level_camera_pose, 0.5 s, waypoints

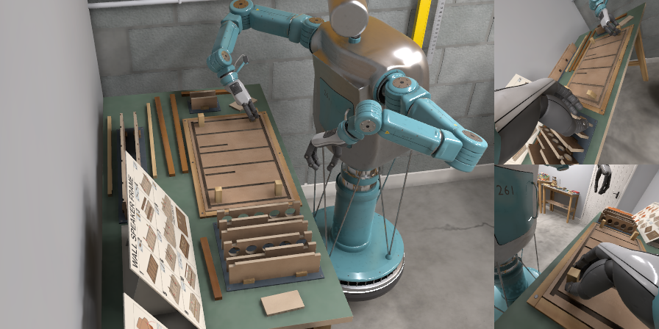R 30 1159 1806, 43 90 12, 24 1 -97, 15, tips 16 31 124, 21 62 125, 5 61 125. L 218 1025 1333, 0 100 0, 93 0 -38, 21, tips 15 -29 124, 21 -65 125, 4 -65 126. Base. Camera 1197, 0 61 79, 100 -1 0
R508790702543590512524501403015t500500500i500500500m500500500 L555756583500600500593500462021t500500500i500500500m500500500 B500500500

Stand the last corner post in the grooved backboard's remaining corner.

R507791702546588509524498403001t500511497i499493498m500496499 Lt500499499
